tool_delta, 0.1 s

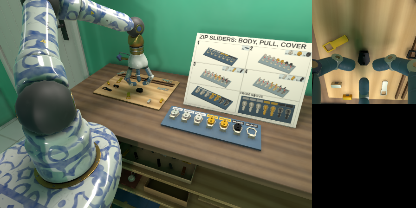R -83 447 812, 0 100 0, 79 0 62, 32, tips 0 -24 132, 21 12 133, -21 12 133. Base. Camera 496, -1 57 82, 100 2 0

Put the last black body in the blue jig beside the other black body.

R500500506500500500499t500500500i500500500m499499500
